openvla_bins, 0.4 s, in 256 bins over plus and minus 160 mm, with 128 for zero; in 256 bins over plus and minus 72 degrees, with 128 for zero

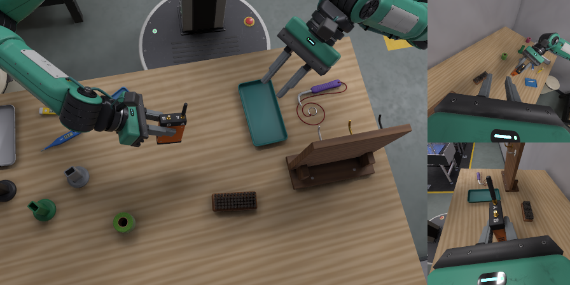R -105 -39 976, 78 13 61, 21 87 -44, 25. L 119 -112 818, -61 69 39, -70 -70 15, 30. Camera 1128, 5 -26 -97

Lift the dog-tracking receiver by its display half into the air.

124 132 101 111 127 149 1 75 127 122 138 138 124 69
